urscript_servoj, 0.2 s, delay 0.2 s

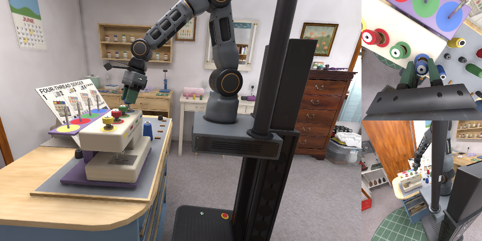R joints -14 7 126 15 31 -41, 438 100 252, 24 22 -94, 68 -73 0, 28. Torso joints 579. Base. Camera 179 744 406, 8 -94 -33, -99 -10 5
servoj([-0.2488, 0.1205, 2.2055, 0.2705, 0.5415, -0.7193])
rq_move(179)
set_torso([0.579])
set_base([0.000, 0.000, 0.0000])

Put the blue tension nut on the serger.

servoj([-0.2491, 0.1274, 2.2103, 0.2747, 0.5295, -0.7249])
rq_move(212)
